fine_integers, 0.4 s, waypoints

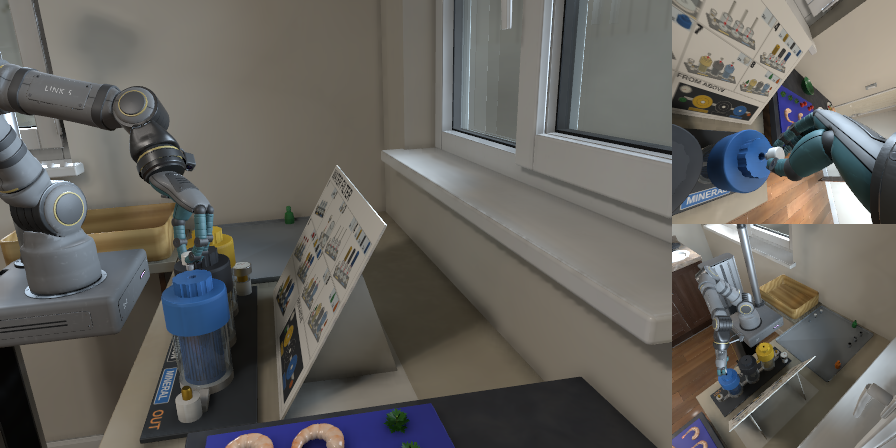R 365 -329 214, -15 -14 -98, 71 -71 -1, 13, tips 13 24 104, 17 50 106, 4 49 105. Base. Camera 484 -1009 449, 12 95 -29, 99 -14 -5
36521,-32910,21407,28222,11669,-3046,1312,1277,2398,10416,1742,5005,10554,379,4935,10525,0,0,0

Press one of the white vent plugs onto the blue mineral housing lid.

36719,-32939,21207,28173,11638,-3015,13,1457,3359,10216,1684,4087,10243,395,4770,10465,1,-2,0
